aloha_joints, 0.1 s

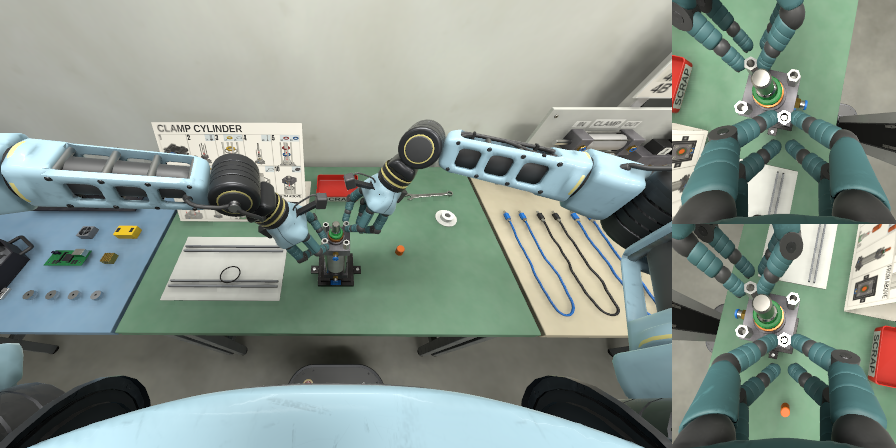R joints 87 43 -92 106 105 -66 48, 433 -44 194, -9 44 -89, 98 20 0, 11, tips 19 -13 132, 19 14 131, -19 12 131, -19 -12 131. L joints 110 47 -117 128 -86 45 -91, 380 43 192, 9 -45 -89, -98 -20 0, 10, tips 18 13 130, 19 -13 131, -19 -11 130, -19 9 130. Torso joints 782. Base. Head 0 54. Camera 126 0 622, 58 0 -81, 0 -100 0
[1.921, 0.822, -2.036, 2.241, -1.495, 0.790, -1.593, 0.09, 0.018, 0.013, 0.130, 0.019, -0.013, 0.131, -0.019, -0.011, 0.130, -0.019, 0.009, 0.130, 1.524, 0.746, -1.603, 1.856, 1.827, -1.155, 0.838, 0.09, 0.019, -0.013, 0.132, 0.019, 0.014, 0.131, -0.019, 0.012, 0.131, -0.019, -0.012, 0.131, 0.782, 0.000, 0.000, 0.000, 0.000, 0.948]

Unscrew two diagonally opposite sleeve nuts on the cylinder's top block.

[1.921, 0.822, -2.036, 2.241, -1.496, 0.791, -1.591, 0.00, 0.018, -0.002, 0.123, 0.019, 0.011, 0.119, -0.019, 0.012, 0.119, -0.019, -0.013, 0.118, 1.524, 0.745, -1.603, 1.855, 1.828, -1.156, 0.836, 0.00, 0.019, -0.004, 0.127, 0.019, -0.001, 0.124, -0.019, -0.003, 0.124, -0.019, 0.002, 0.124, 0.782, 0.000, 0.000, 0.000, 0.000, 0.947]
